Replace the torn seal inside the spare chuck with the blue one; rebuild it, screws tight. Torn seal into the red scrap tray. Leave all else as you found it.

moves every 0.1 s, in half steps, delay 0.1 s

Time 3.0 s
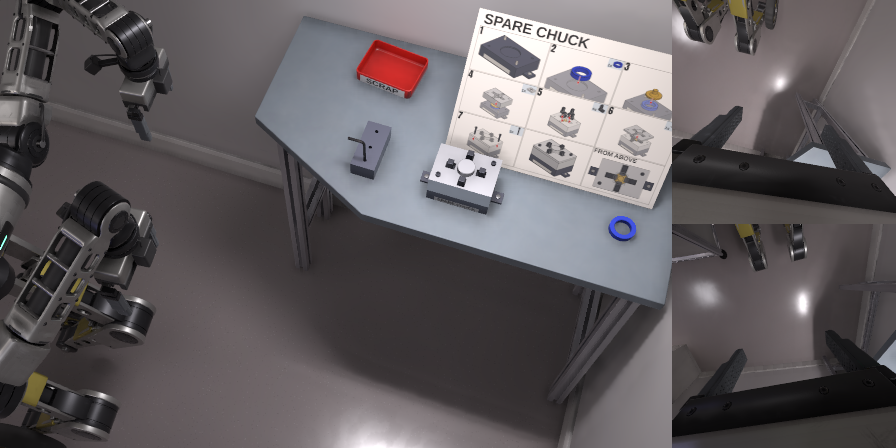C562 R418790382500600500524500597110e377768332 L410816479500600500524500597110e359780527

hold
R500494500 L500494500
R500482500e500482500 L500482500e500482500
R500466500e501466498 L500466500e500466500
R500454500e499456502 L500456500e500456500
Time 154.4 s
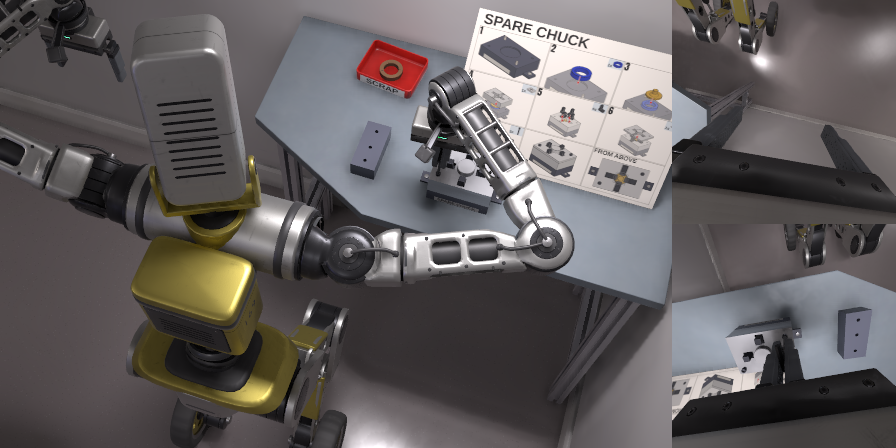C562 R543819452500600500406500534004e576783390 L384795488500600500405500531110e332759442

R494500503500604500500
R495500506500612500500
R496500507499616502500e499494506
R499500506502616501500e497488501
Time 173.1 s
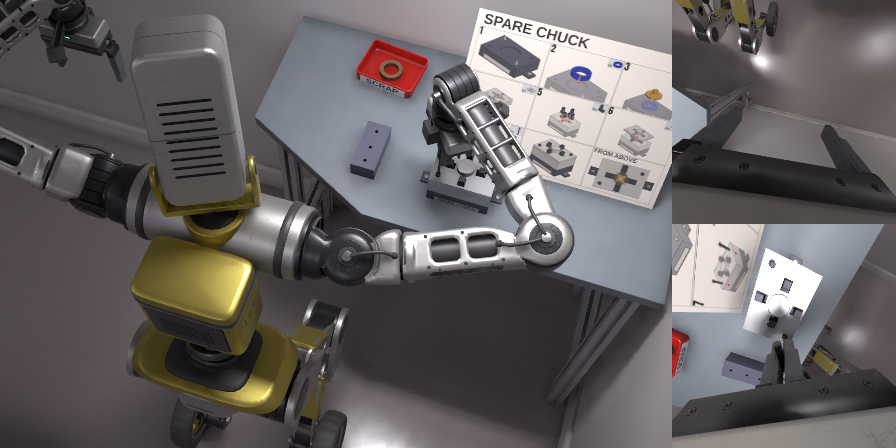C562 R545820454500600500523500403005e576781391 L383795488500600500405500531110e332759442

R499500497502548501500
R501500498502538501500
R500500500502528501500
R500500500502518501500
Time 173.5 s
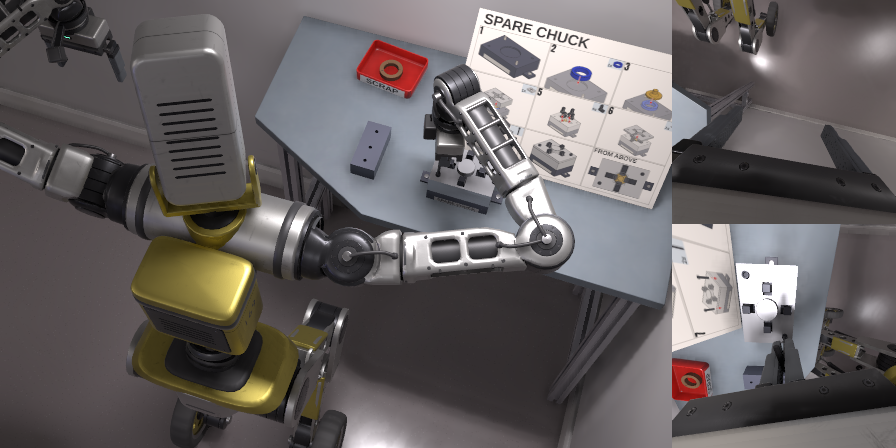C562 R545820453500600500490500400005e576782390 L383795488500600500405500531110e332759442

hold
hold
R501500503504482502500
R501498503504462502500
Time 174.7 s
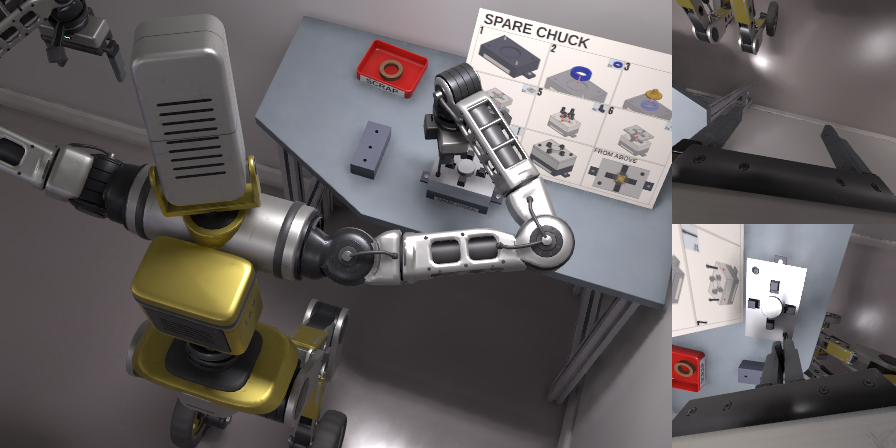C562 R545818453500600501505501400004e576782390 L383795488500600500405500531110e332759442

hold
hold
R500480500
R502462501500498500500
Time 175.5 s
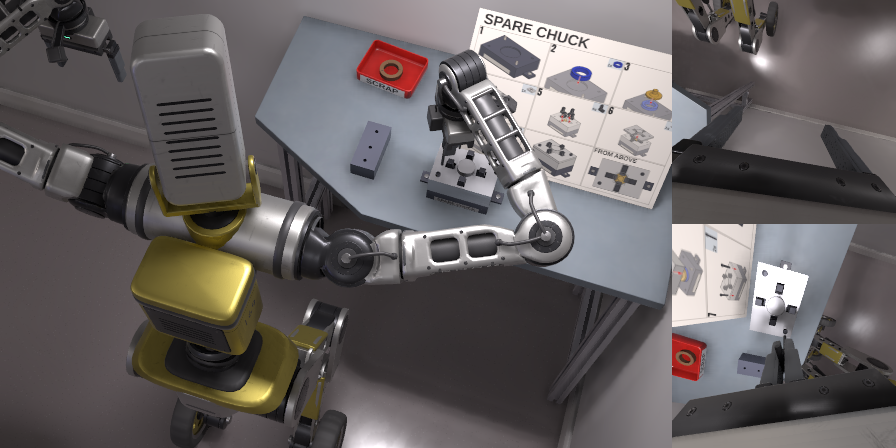C562 R547810454500600500523500403004e576779392 L384795488500600500405500531110e332759442

R514492503500398500500
R517494502501396498500
R519496503501396498500
R519496503500396500500
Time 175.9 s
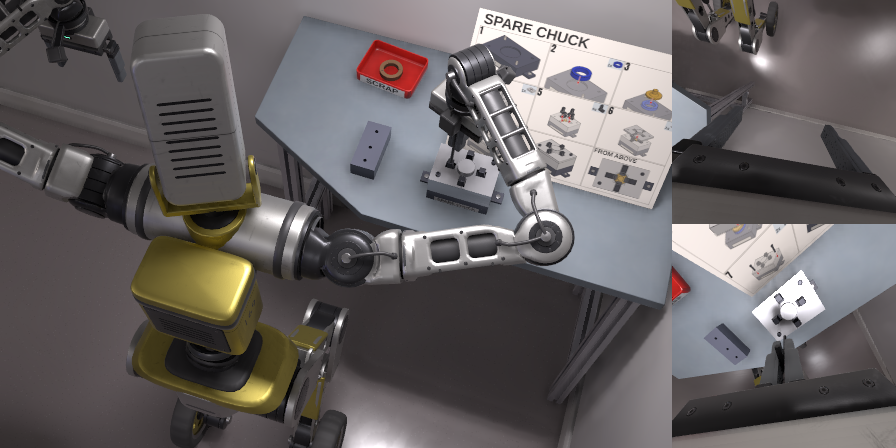C562 R550808454500600500579500438004e576779392 L383795488500600500405500531110e332759442

R521496504500396500500
R521496502500396500500
R521496502500396500500e500500496
R521498504500396500500e500498496
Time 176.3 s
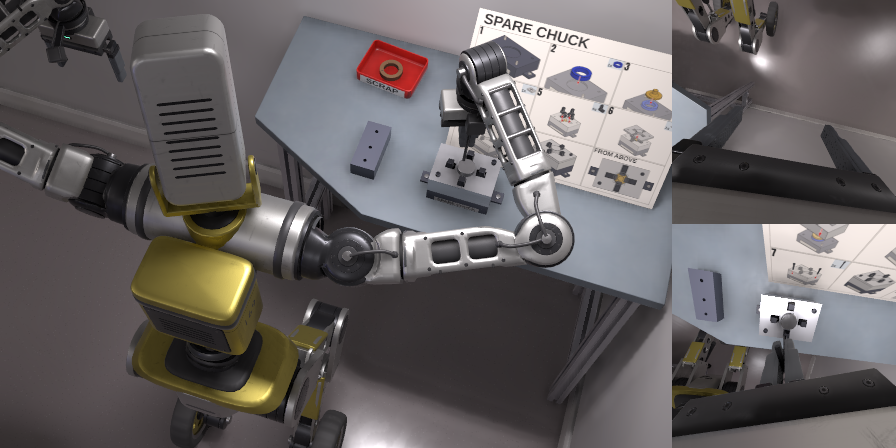C562 R555807455500600500597500523004e576780391 L384795488500600500405500531110e332759442

R521496504500396500500
R519496503500396500500
R521496504500396500500
R521496502500396500500
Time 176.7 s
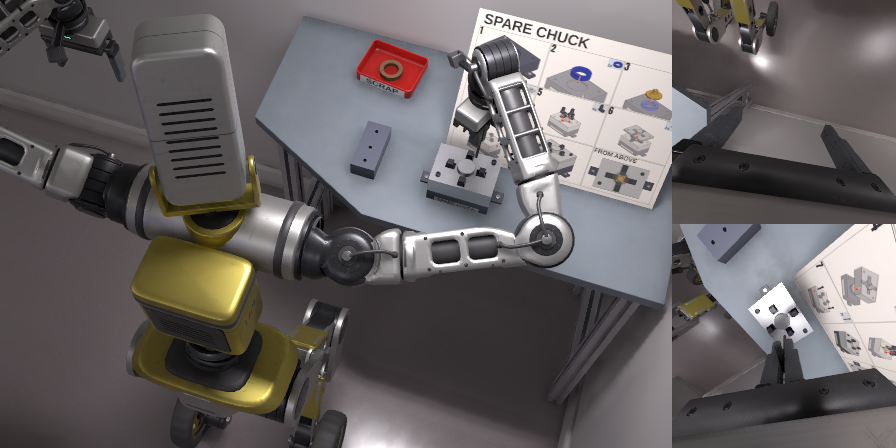C562 R560807456499600500551500586004e576781392 L383795488500600500405500531110e332759442

R520498501500396500500
R519498503501396498500e499496502
R521498504501394498500
R519498503500394500500
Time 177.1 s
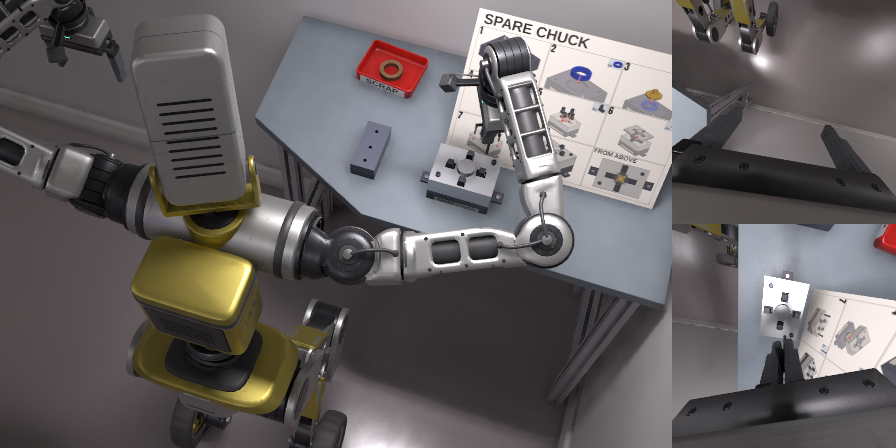C562 R564806456500600500484500599004e576781392 L384795488500600500405500531110e332759442

R517502502500396500500
R514504503500400500500
R512510502500418500500
R512516502500442500500
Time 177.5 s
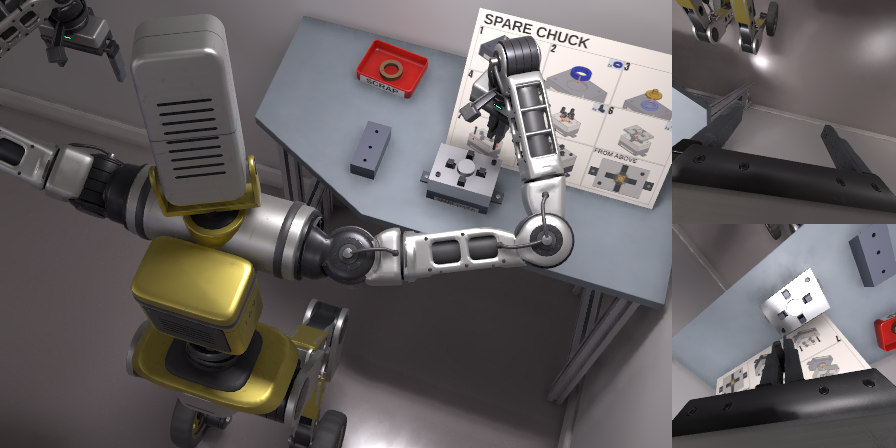C562 R568806457500600500419500558004e576782392 L383795488500600500405500531110e332759442

R511524501500470500500
R506528501
R502520501
hold
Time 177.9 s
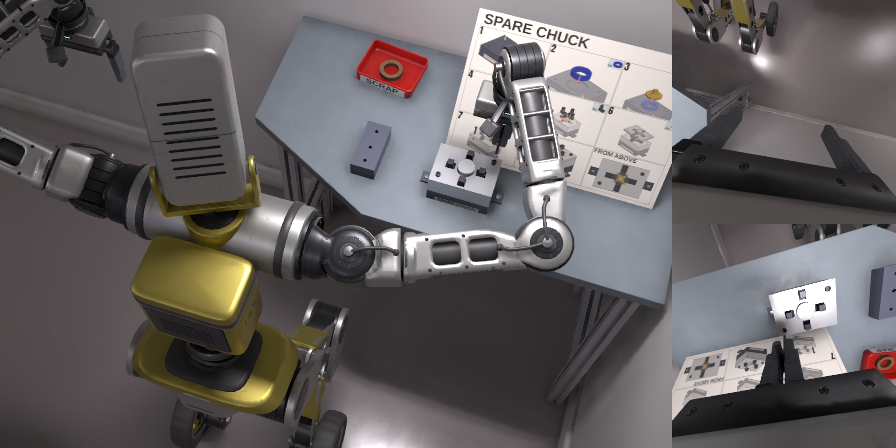C562 R570811457499600500406500534004e576784391 L384795488500600500405500531110e332759442

hold
hold
R500500500500498500500
hold
R500508500
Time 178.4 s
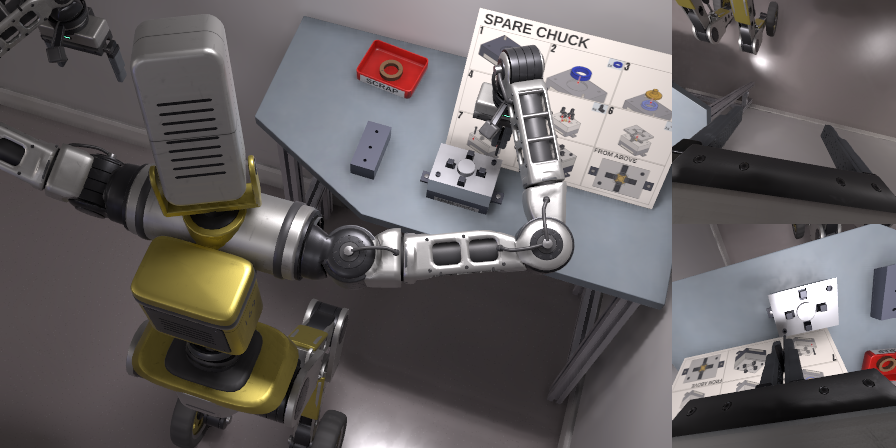C562 R570812457499600500406500533004e576784391 L383795488500600500405500531110e332759442

R500518500501498498500
R500520500
R500518500500498500500
R500514500
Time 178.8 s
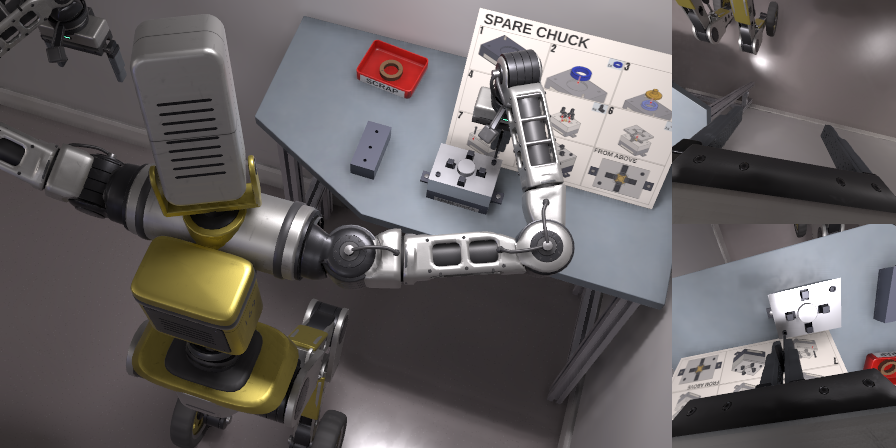C562 R570815457500600500405500532004e577785390 L384795488500600500405500531110e332759442

R500510500
R500508500
R500508500500502500500
R500506500500506500500
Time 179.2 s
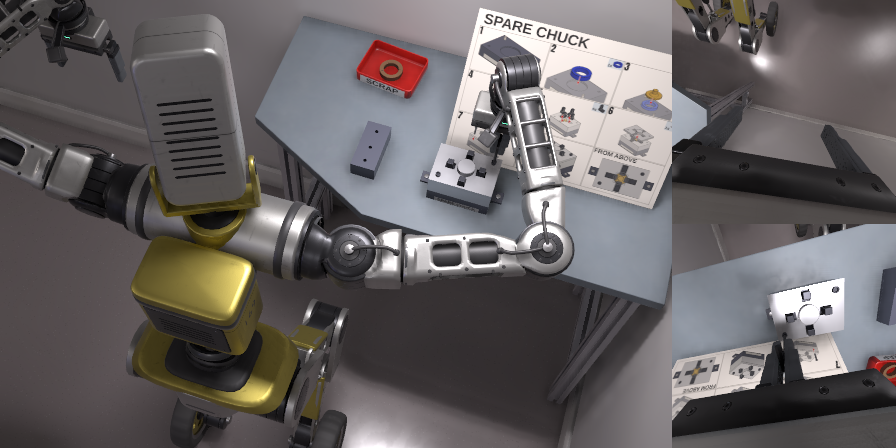C562 R570818457500600500405500532004e577786389 L383795488500600500405500531110e332759442

R500506500500508500500
hold
hold
hold
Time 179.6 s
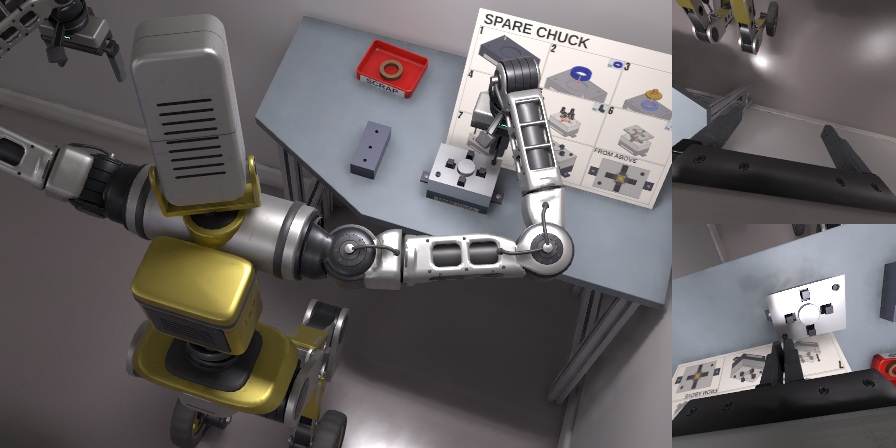C562 R570819457500600500407500536004e577786389 L383795488500600500405500531110e332759442

R497498501500524500500
R497498501500554500500e499494502
R496500503500582500500
R495500504500604500500
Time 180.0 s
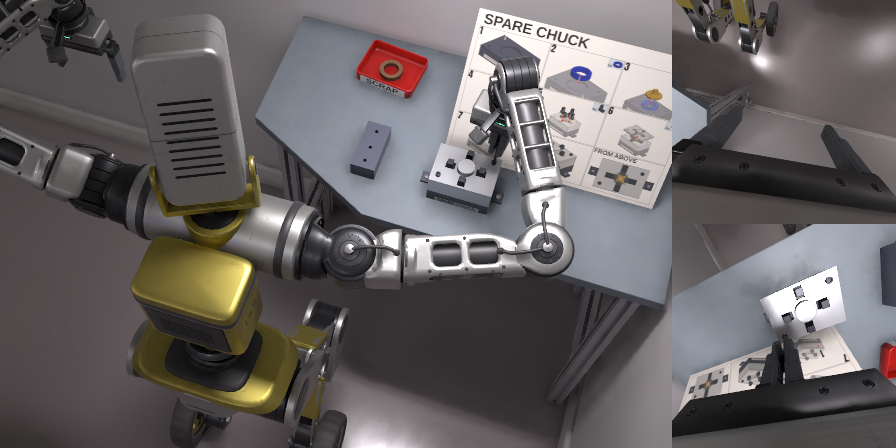C562 R570819458500600500420500560004e577785389 L383795488500600500405500531110e332759442

R496500507500614500500
R496500507500616500500e499492506
R499500506500616500500
R501500507502616501500
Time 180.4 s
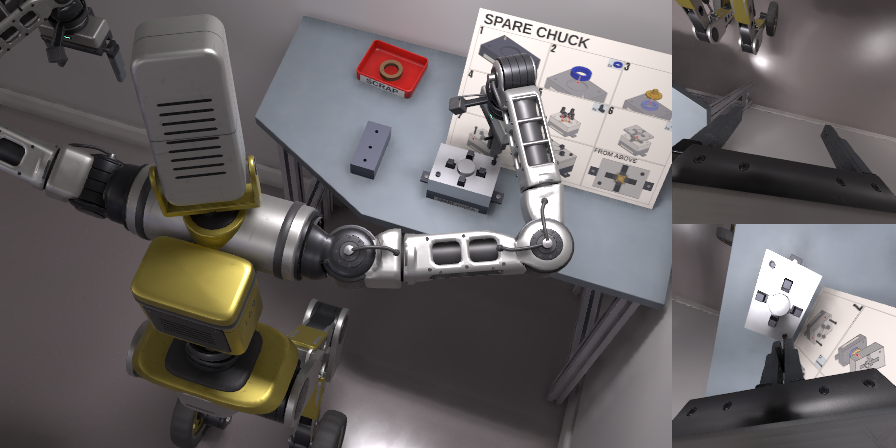C562 R569819459500600500494500600004e576784391 L384795488500600500405500531110e332759442

R502500505500616500500
R503500506500614500500
R504500505500614500500
R504500505500616500500e499492502
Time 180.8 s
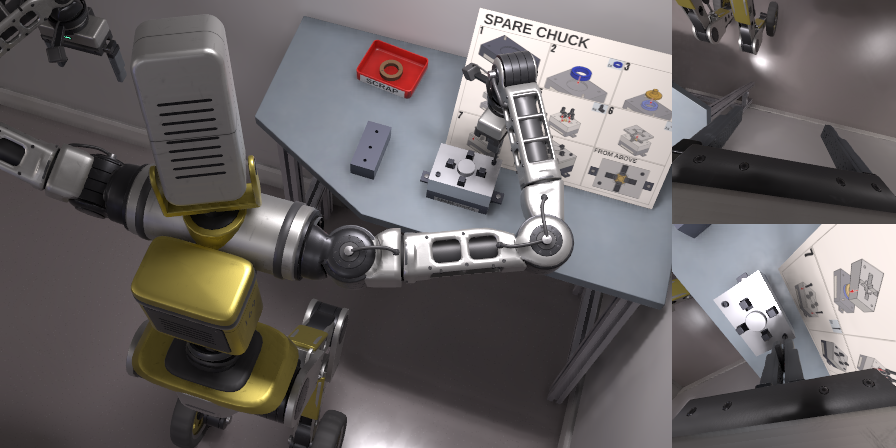C562 R569819460500600500574500568004e576785392 L383795488500600500405500531110e332759442

R505500503500616500500
R506500501500616500500
R507500499500616500500
R505500498500616500500
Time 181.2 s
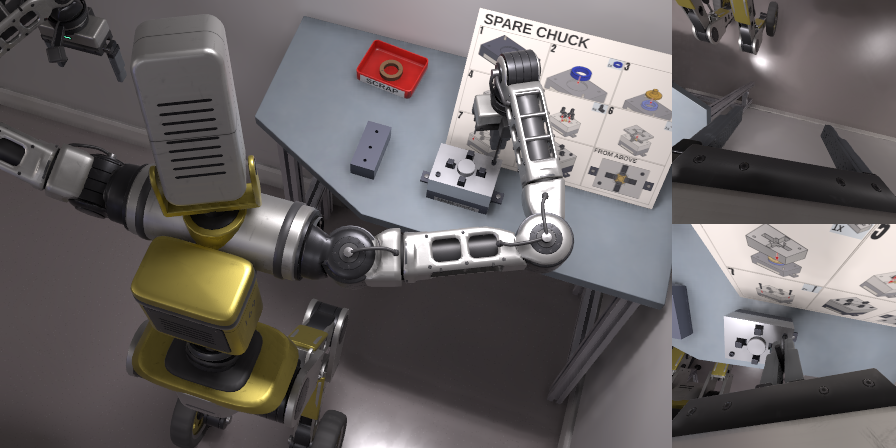C562 R571819461500600500599500485004e576784392 L384795488500600500405500531110e332759442

R506500497500616500500
R505500496500616500500
R503500495500616500500e499494493
R503500495500616500500
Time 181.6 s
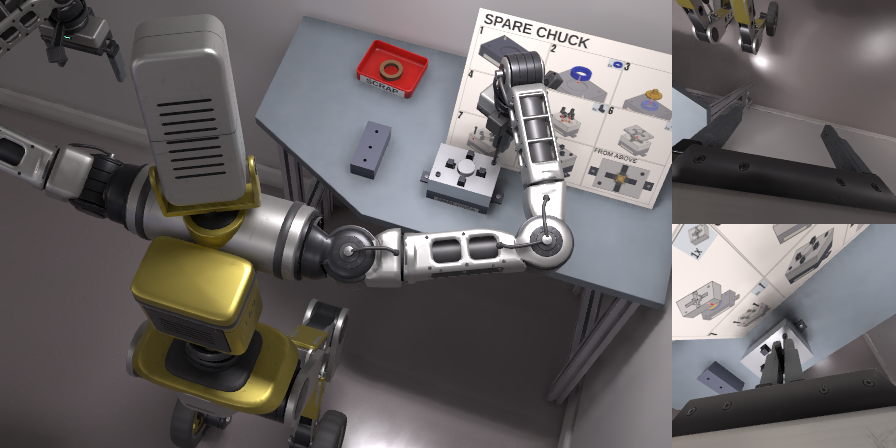C562 R572819460500600500551500414004e576784390 L384795488500600500405500531110e332759442

R501500494500616500500
R499500493500616500500
R497500492500616500500
R497500494499612502500
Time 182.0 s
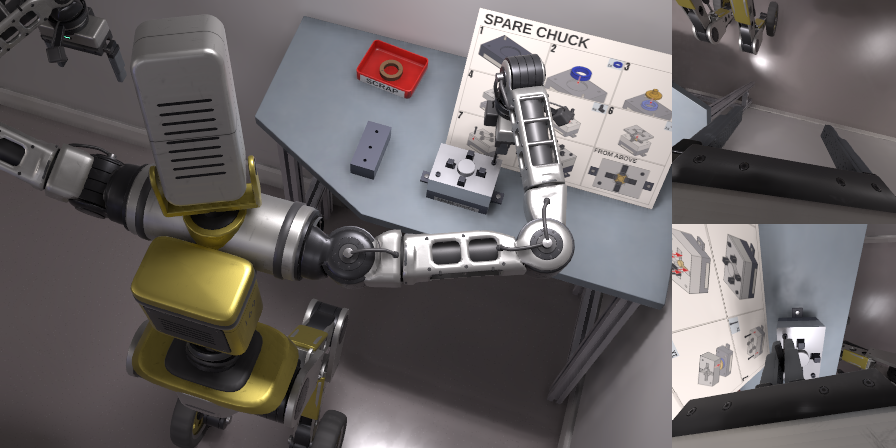C562 R572819459500600500476500403004e576784389 L384795488500600500405500531110e332759442

R496500495499592502500
R496500498499564502500
R498498499500522500500
R500496500500490500500
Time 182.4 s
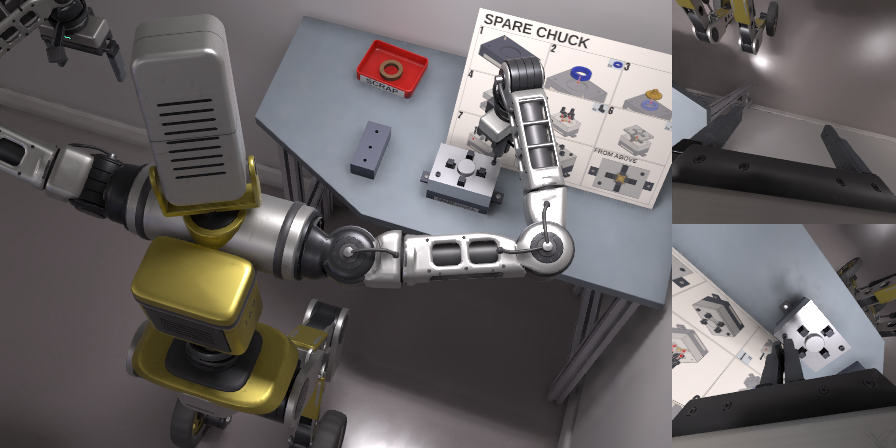C562 R572819458500600500419500441004e576785389 L384795488500600500405500531110e332759442

R500492500500484500500
R500490500
R500494500500498500500
hold
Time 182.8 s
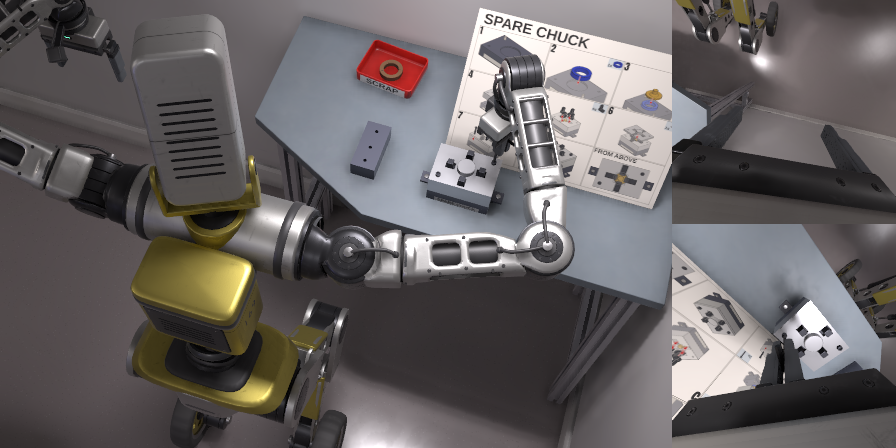C562 R572818458500600500423500436004e576784389 L383795488500600500405500531110e332759442

hold
R502500501500480500500e499492497
R503498504500454500500
R503498506500424500500
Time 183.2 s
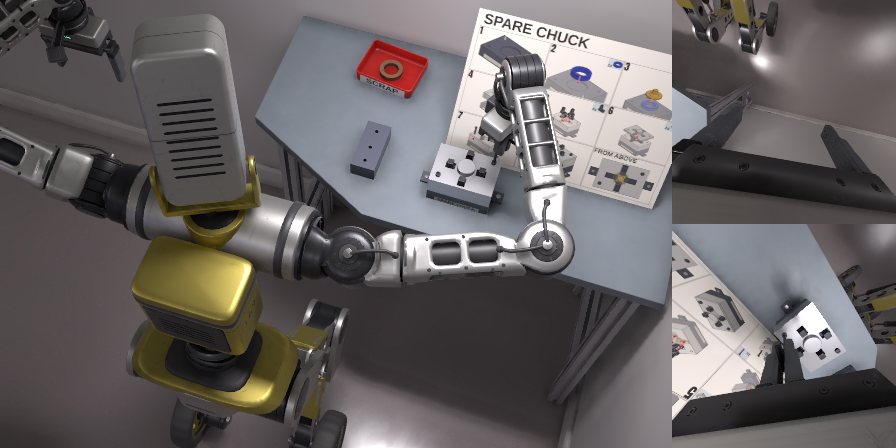C562 R572817458500600500431500427004e576784389 L383795488500600500405500531110e332759442

R503502506500398500500
R503502506500386500500
R501500507500384500500
R499500506500386500500
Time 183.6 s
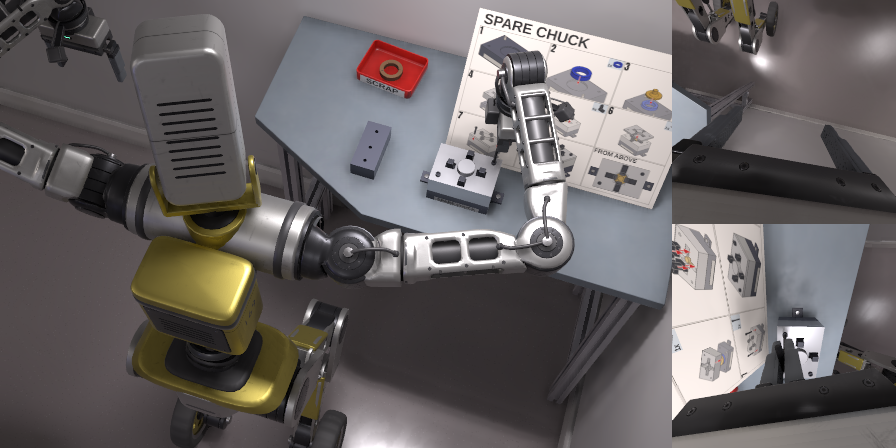C562 R572818459500600500513500401004e576784391 L383795488500600500405500531110e332759442

R497498505502386501500
R495500504502384501500e499494502
R495500506500384500500
R493498505501384498500
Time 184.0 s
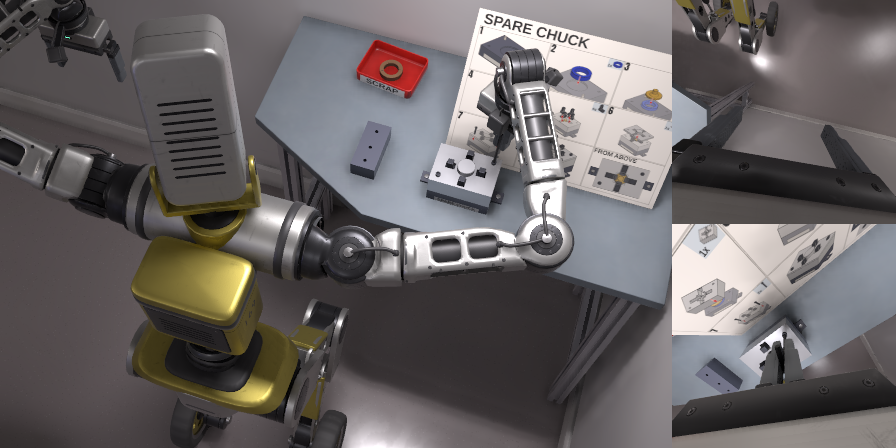C562 R572817461500600500585500447004e576783392 L384795488500600500405500531110e332759442

R495500502500384500500
R494500499500384500500
R494500499500384500500
R493500496500384500500
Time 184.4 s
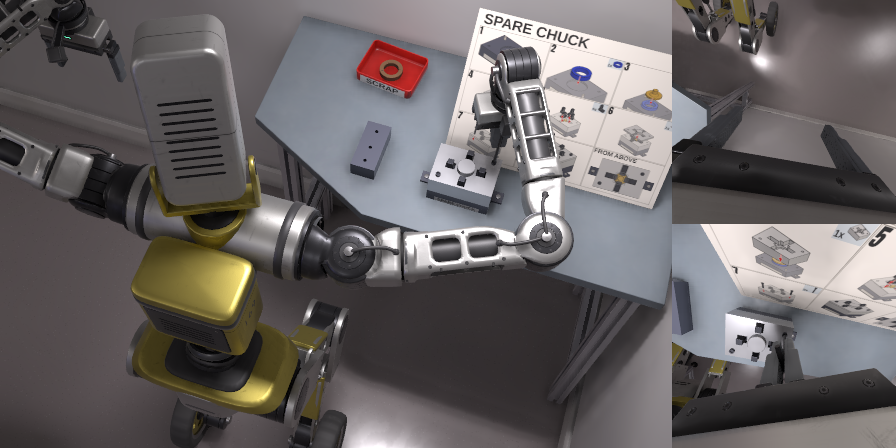C562 R570817461500600500594500533004e576784392 L383795488500600500405500531110e332759442

R493500496500384500500e499494497
R496500495500384500500
R497500494500384500500
R497500492500384500500
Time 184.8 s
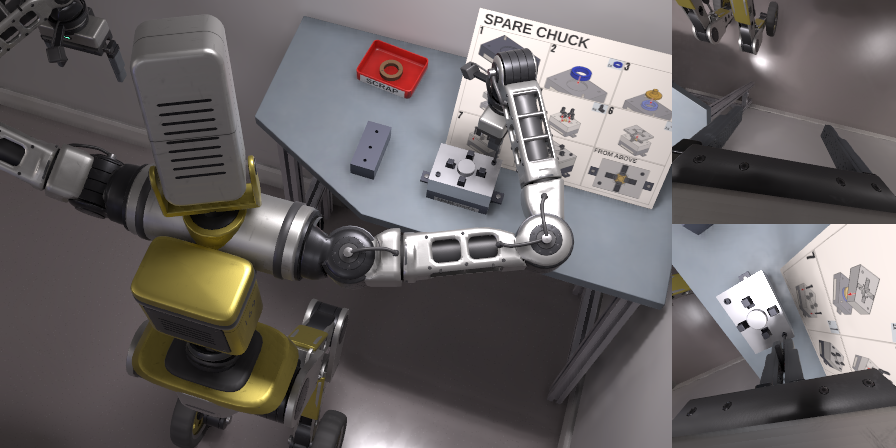C562 R569818460500600500534500594004e576784391 L383795488500600500405500531110e332759442

R499500493500384500500
R501500494498384499500
R503500495498384499500
R505500494499384502500e500500491
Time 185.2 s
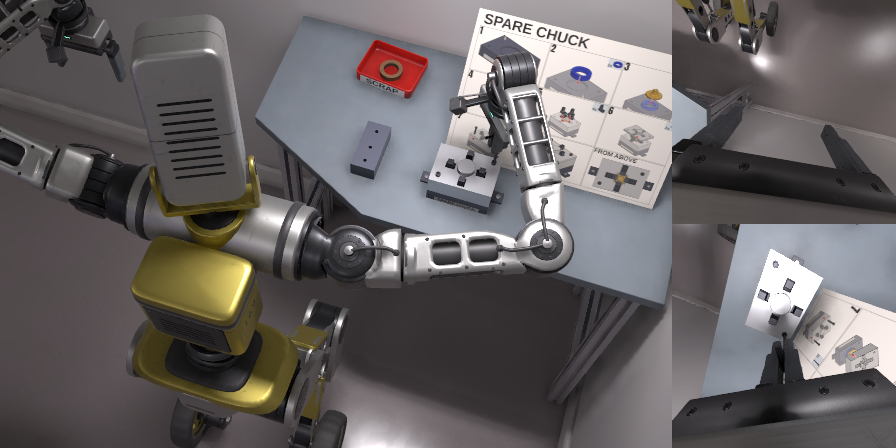C562 R569817459501600500458500591004e577785390 L383795488500600500405500531110e332759442

R505500494499390502500e500498491
R504500497500414500500e500500496
R503504499501442498500
R503504499500472500500
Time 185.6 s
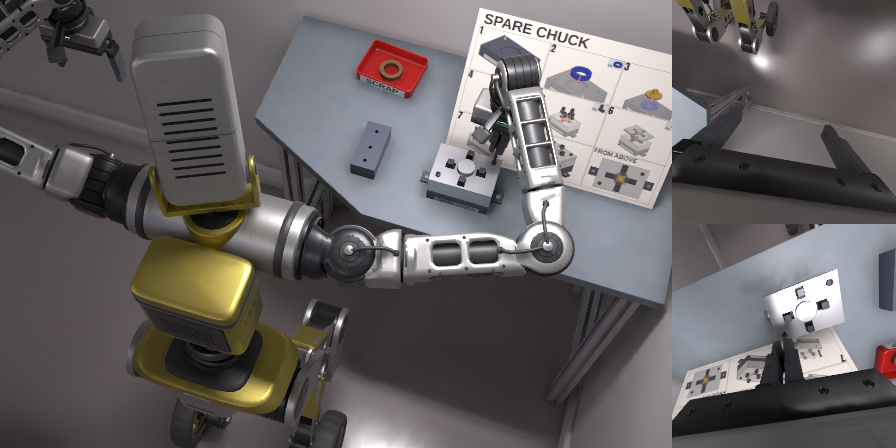C562 R570818458500600501407500536004e577785389 L383795488500600500405500531110e332759442

R500504500
R498506499500504500500
R498506499501508498500
R500504500
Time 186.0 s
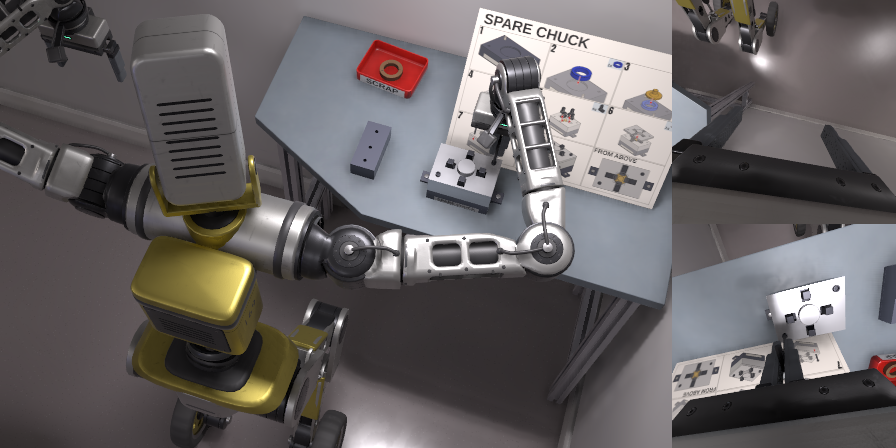C562 R570819457500600500406500534004e577786389 L383795488500600500405500531110e332759442

hold
hold
hold
R499498502500524500500
R496498503500554500500
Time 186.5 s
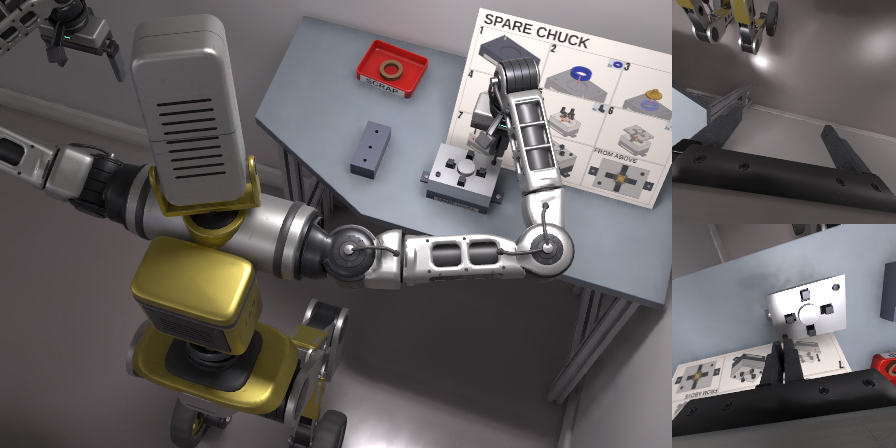C562 R570819457500600501407500536004e577786388 L383795488500600500405500531110e332759442

R495500504500582500500
R495500504500604500500
R496500507500614500500e499492506
R498500508500614500500
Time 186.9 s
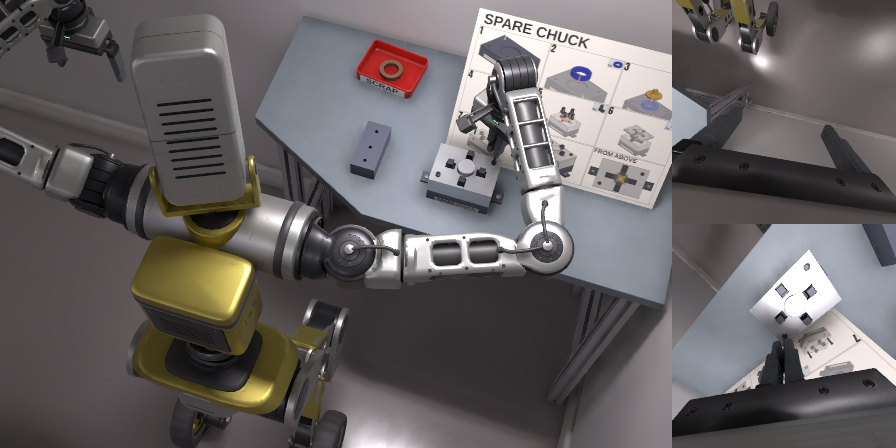C562 R569819458500600500443500582004e577786390 L383795488500600500405500531110e332759442

R499500506502614501500
R501500507503616499500
R503500508501616498500
R503500506500616500500
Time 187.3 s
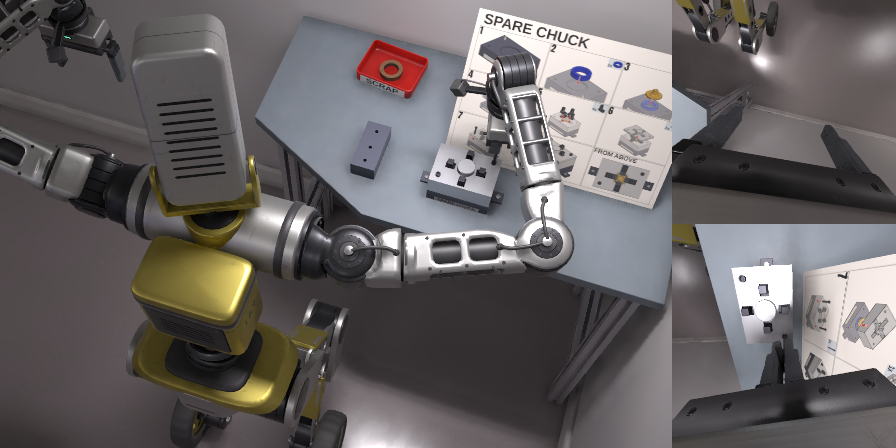C562 R569819460500600500527500596004e577785391 L384795488500600500405500531110e332759442

R506500505502616501500e499494502
R506500505503616499500e499492502
R507500504501616498500e500498500
R506500501500616500500e500500500
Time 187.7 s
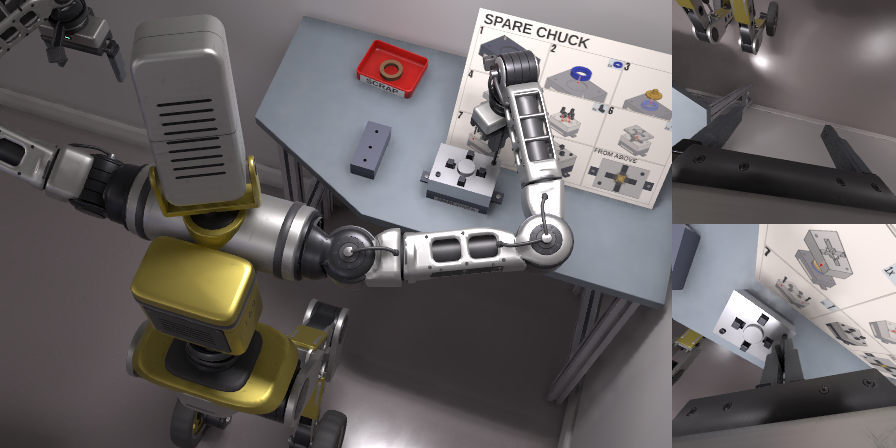C562 R570819461500600500592500540004e576784392 L383795488500600500405500531110e332759442

R507500499500616500500
R507500499500616500500
R506500497500616500500
R505500496501616498500
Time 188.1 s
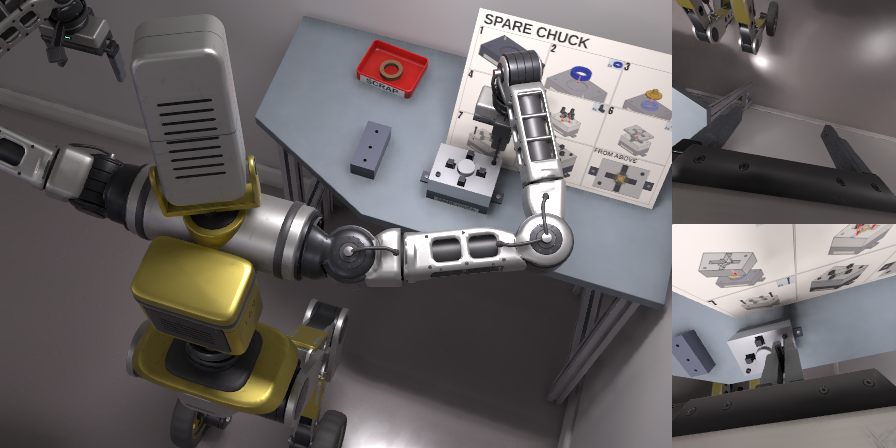C562 R572819461499600500583500444004e576784391 L384795488500600500405500531110e332759442

R503500495501616498500e499494493
R503500495500616500500
R501500494500616500500
R499500493500616500500
